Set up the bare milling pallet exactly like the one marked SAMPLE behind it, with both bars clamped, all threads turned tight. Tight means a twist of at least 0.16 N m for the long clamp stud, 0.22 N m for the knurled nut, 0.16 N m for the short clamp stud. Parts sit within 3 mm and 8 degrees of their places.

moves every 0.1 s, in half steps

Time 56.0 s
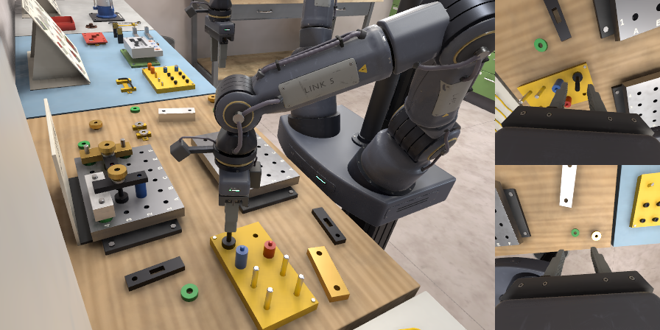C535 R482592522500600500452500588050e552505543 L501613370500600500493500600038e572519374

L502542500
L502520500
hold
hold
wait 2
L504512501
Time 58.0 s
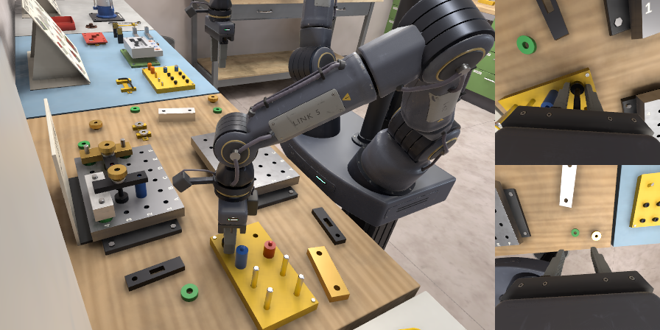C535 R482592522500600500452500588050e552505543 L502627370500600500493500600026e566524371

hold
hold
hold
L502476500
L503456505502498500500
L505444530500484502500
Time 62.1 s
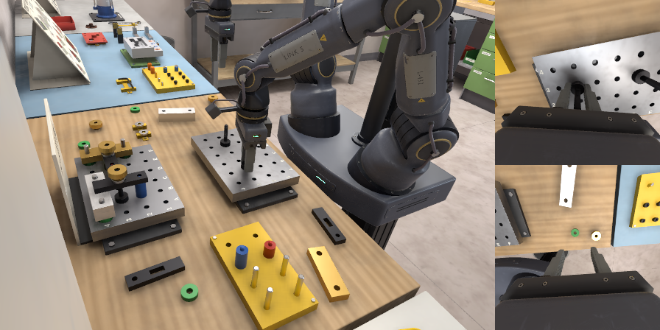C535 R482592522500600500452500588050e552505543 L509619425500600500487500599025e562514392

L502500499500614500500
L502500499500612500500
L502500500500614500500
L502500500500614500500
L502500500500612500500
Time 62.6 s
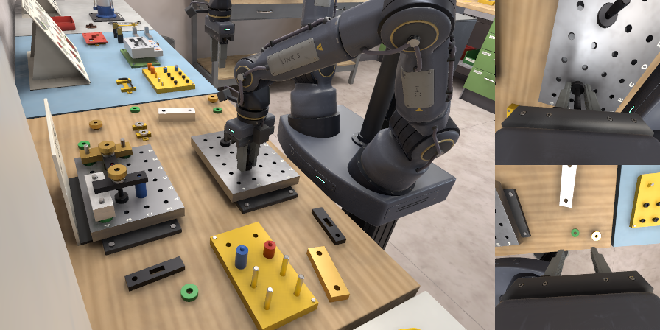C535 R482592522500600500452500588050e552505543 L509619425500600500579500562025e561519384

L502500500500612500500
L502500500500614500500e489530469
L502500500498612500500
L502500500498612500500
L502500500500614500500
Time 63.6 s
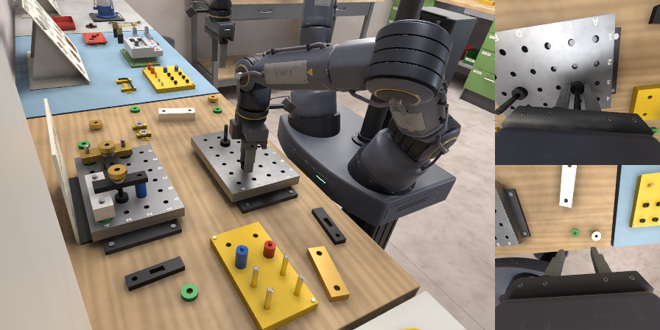C535 R482592522500600500452500588050e552505543 L508620425499600500518500402025e557533369

L502500500500606500500e491536479
L502500499498566500500
L502500499500526500500
hold
L502500499498500500500
hold
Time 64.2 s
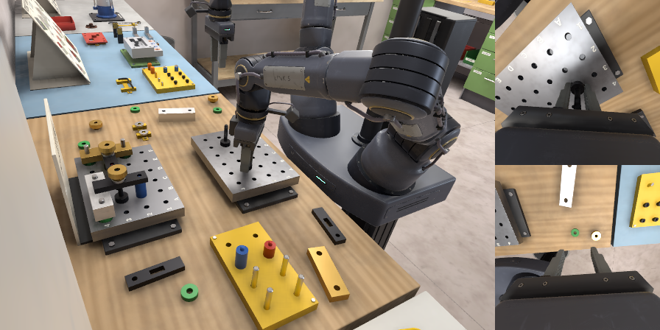C535 R482592522500600500452500588050e552505543 L508620425499600501478500402025e556538366

hold
L502500499500500500510
L502500499500500500508
hold
hold
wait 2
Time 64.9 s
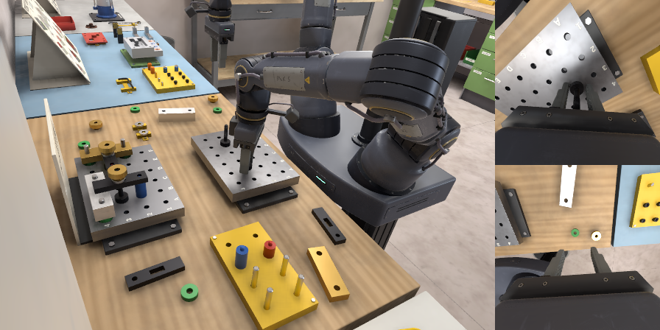C535 R482592522500600500452500588050e552505543 L508620424499600500478500402033e556538366

L502498500500494500500
L502498500500458500500
L502498500500418500500
L504498501500396500500
L502500500500394500500e505474522
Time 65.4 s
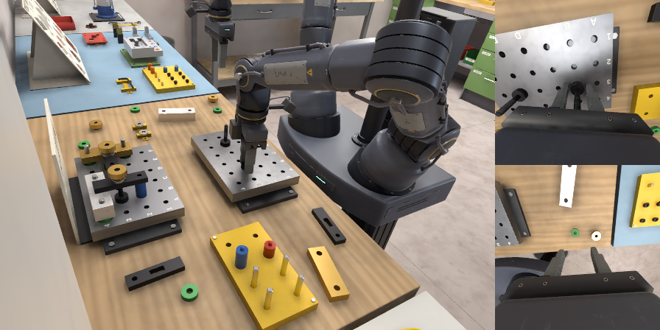C535 R482592522500600500452500588050e552505543 L509620425500600500535500406033e557533369

L502500500500392500500
L502498500500392500500
L502498500500392500500
L502498499500392500500e505476522
L502498499500394500500
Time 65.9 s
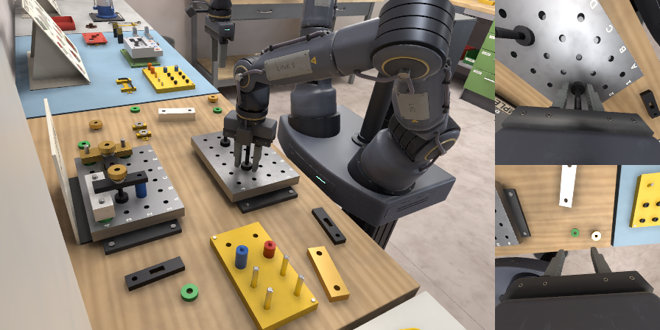C535 R482592522500600500452500588050e552505543 L508620425500600500597500477033e558526376

L502498500500394502500
L502500500500392500500
L502498500500394500500
L502498499500394500500e504482524
L504498499500394500500
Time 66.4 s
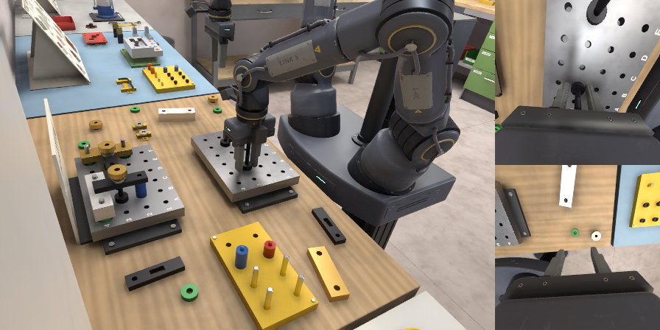C535 R482592522500600500452500588050e552505543 L508620425500600500575500566033e560520383

L504500499500392500500
L502500500500392500500
L502498500500392500500
L502498500500392502500
L502498500500396502500
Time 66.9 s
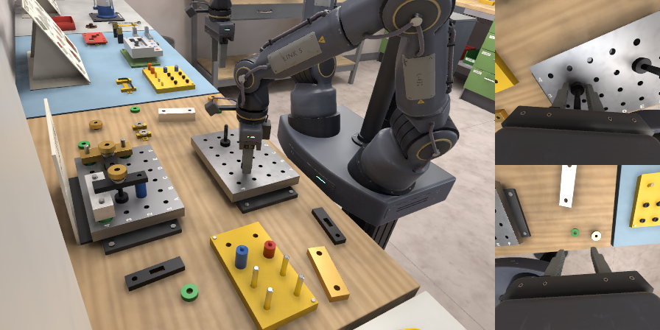C535 R482592522500600500452500588050e552505543 L508620425500600500488500599033e561515391

L502500499500394500500e504488524
L502498499500392500500
L502498499500394500500
L502498500500394502500
L502500500500394502500
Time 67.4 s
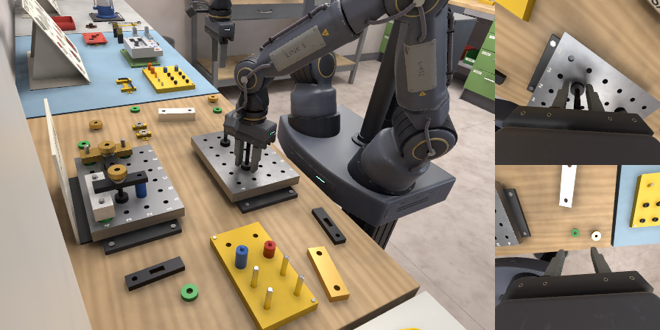C535 R482592522500600500452500588050e552505543 L508620425500600500411500546033e563511398

L504500501500392500500
L504498499500392500500
L502498499500394500500e504492528
L502498500500400502500
L502500500500438502500
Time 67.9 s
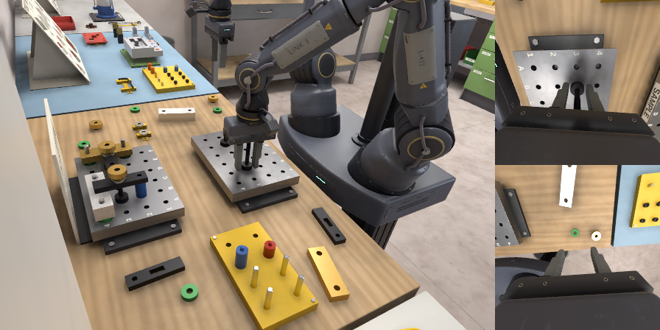C535 R482592522500600500452500588050e552505543 L508620425500600500407500462033e564509407

L502500500500476500500
hold
L502498499500502500467
hold
hold
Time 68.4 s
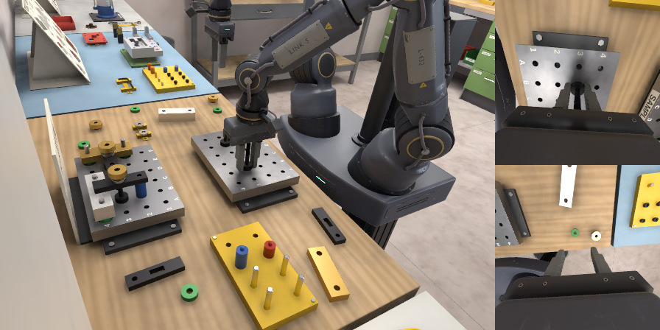C535 R482592522500600500452500588050e552505543 L508620425500600500412500453025e564508408

hold
L502500499500506500500
L502500499500544500500
L502500499500586500500
L502500499500606500500
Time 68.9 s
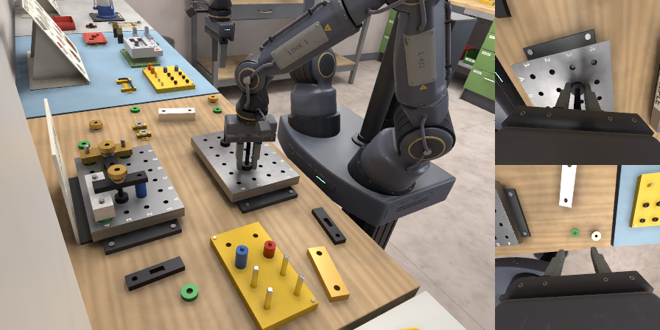C535 R482592522500600500452500588050e552505543 L509620425500600500402500482025e563509405

L502500499500610500500
L502500499500612500500e495512460
L502500499500610500500
L502500499500610500500
L502500499500610500500
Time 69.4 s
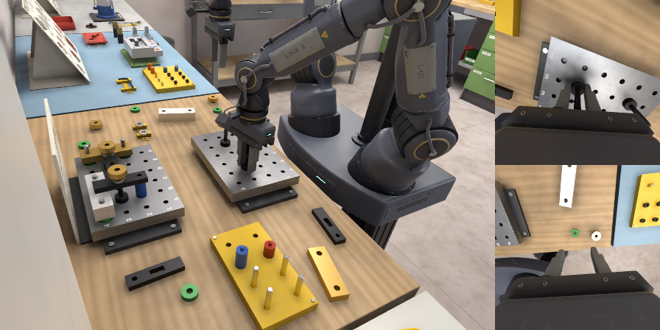C535 R482592522500600500452500588050e552505543 L509620425500600500439500579025e562512396

L502500499500612500500
L502500499500610500500
L502500500500612500500
L502500500500612500500e492522465
L502500500500612500500
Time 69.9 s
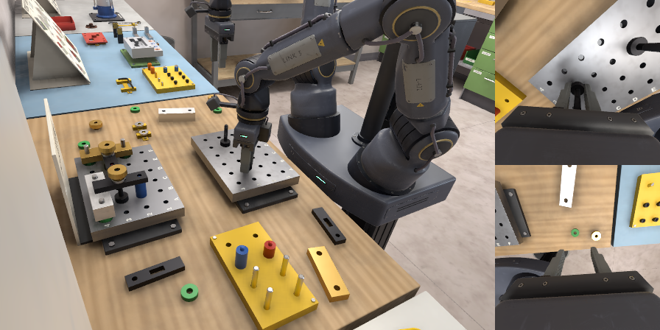C535 R482592522500600500452500588050e552505543 L509620425500600500534500594025e561516388

L502500499500610500500
L502500499500612500500
L502500499500610500500
L502500500498610500500
L502500500498612500500e489528469
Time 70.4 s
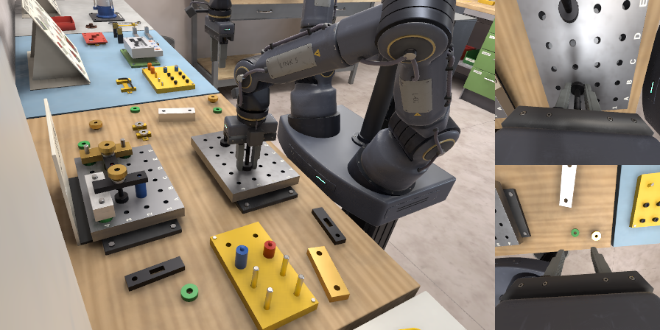C535 R482592522500600500452500588050e552505543 L509620425500600500598500521025e560522380

L502500500500610500500
L502500500500610500500
L502500500500612500500
L502500500500612500500
L502500500500612500500e490534473
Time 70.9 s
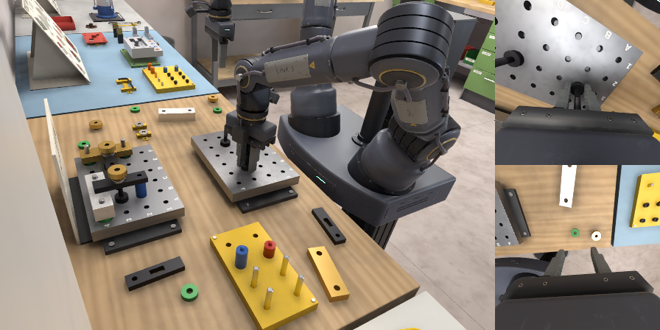C535 R482592522500600500452500588050e552505543 L509620425500600500571500430025e558529373

L502500500500614500500
L502500499500612500500
L502500499500610500500
L502500499500610500500e491534479
L502500499498602500500
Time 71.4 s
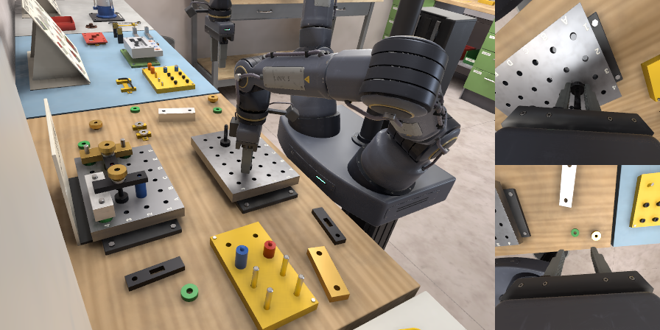C535 R482592522500600500452500588050e552505543 L509620425500600500479500402025e556537367

L502500499498564500500
L502498499500526500500
hold
hold
L502498499500500500510
L502498499498500500508
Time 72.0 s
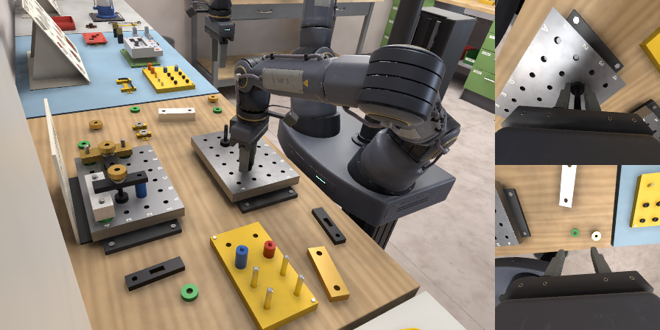C535 R482592522500600500452500588050e552505543 L509620425500600500459500409025e555539365

hold
hold
L502500500500492500500
L502500500500456500500
L502498500500416500500e505480512
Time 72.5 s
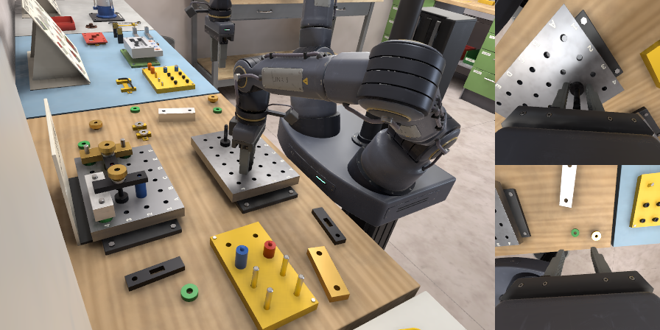C535 R482592522500600500452500588050e552505543 L509620424500600500479500402033e555538366

L502498500500394502500
L502498500500388502500
L502498500502388500500
L502498500502390500500e508474518
L502500500500390500500
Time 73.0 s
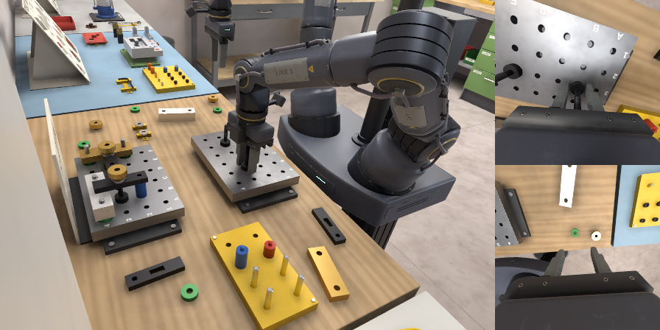C535 R482592522500600500452500588050e552505543 L508620425500600500571500430033e557531371

L504500501500388500500
L502498500500390500500
L502498499500390500500
L502498499500390500500e506478524
L504498501500388500500
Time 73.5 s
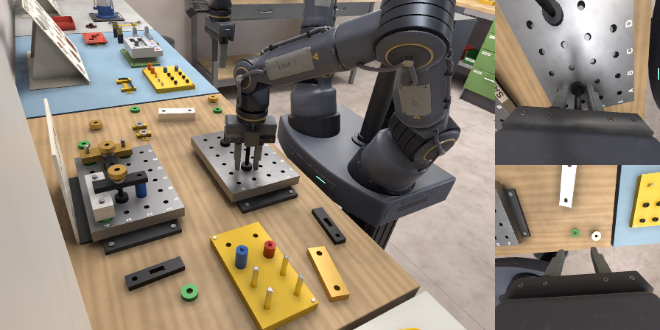C535 R482592522500600500452500588050e552505543 L509620425500600500598500522033e559523378

L502498500500390500500
L502498500500388500500
L502498499500390500500
L502498499500390500500
L502500500500390500500e504484526
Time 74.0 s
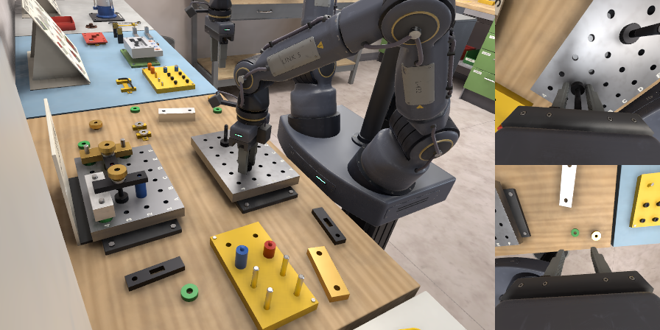C535 R482592522500600500452500588050e552505543 L509620425500600500534500594033e561517386

L502500500500388500500
L502498500500388500500
L502498500500390500500
L502498500500388500500
L502498499500390500500
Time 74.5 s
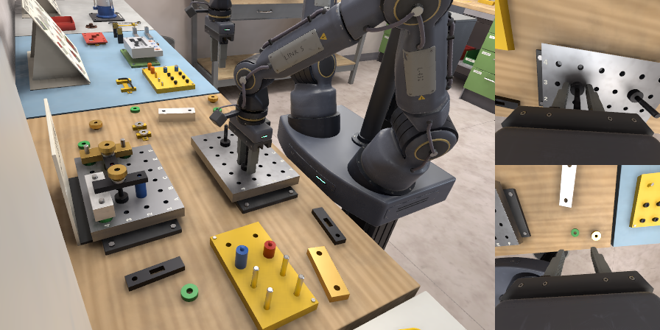C535 R482592522500600500452500588050e552505543 L508620425500600500439500579033e562513395

L502498499500390500500e504488528
L502500500500388502500
L504500501500390502500
L504498499500392500500
L502498499500388500500
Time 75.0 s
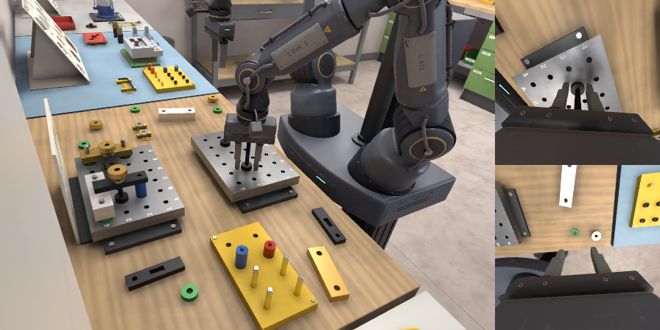C535 R482592522500600500452500588050e552505543 L509620425500600500401500490033e563509403

L502498500500396500500
L502498500500436500500
L502498499500474500500
L502500499
L504500499500500500467
hold
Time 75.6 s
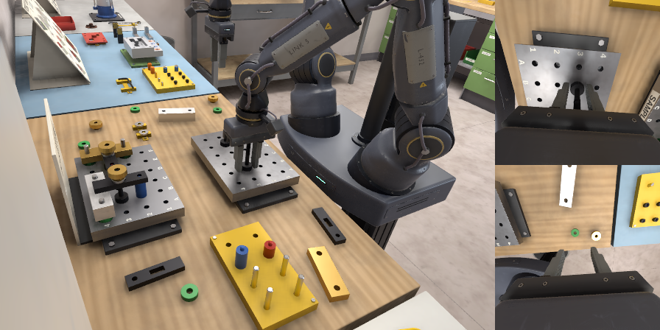C535 R482592522500600500452500588050e552505543 L508620425500600500412500452033e564508408

hold
hold
L502498500
hold
L502498500500508502500e498502491
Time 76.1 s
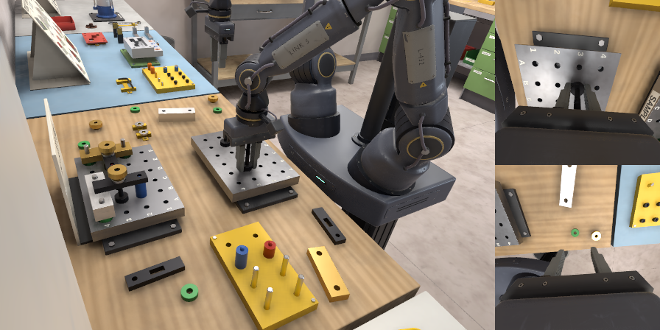C535 R482592522500600500452500588050e552505543 L509620425500600500412500452025e564508408

L502498500500546502500
L502498500500586500500
L502498500500606500500
L502498500500610500500
L502498500500610500500
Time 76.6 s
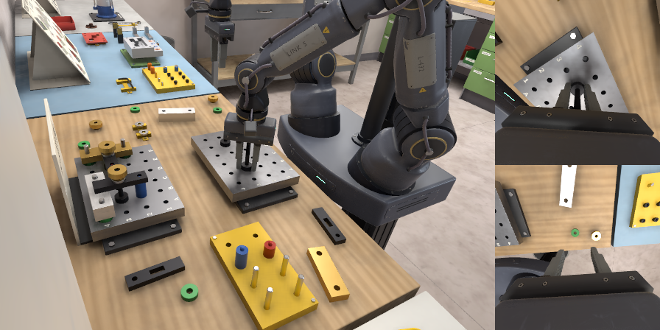C535 R482592522500600500452500588050e552505543 L508620425500600500402500522025e563510401

L502498500500610500500
L502498500500608500500
L502498500500610500500e495518462
L502498500500610500500
L502498500500612500500
